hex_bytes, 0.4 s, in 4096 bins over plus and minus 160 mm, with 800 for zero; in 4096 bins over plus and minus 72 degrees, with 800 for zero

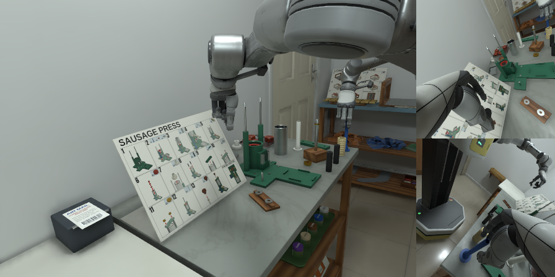R 604 335 1172, 0 100 0, -55 0 -83, 32, tips 15 26 134, 25 75 135, 6 75 135, -11 44 72. L 44 200 737, 0 100 0, 10 0 -100, 11, tips 17 -31 122, 18 -70 123, 7 -47 80, -11 -43 71. Base. Camera 1202, -2 30 96, 100 7 0

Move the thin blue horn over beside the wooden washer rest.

7FE7FE8F0800800800B07800800800800800800800800800800800800800800800800800800E5E800800800800800800800800800800800800800800800
